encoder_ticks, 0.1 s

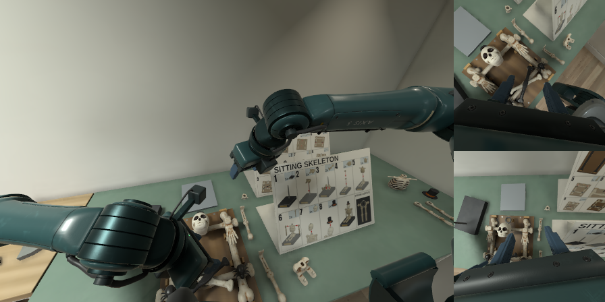R joints 117 51 -100 131 -95 77 67, 411 -147 300, 44 10 -89, 25 -97 1, 61. L joints 82 26 -84 141 -113 81 52, 277 -13 210, 21 -39 -90, -88 -47 0, 59. Torso joints 492. Base. Camera 116 -22 570, 81 -21 -55, -25 -97 0
3380,2631,914,3538,973,2924,2808,61,2984,2349,1093,3647,760,2964,2643,59,492,0,0,2048

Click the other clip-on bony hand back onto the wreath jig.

3380,2631,914,3539,972,2924,2808,61,2986,2348,1095,3646,763,2965,2643,59,492,0,0,2048
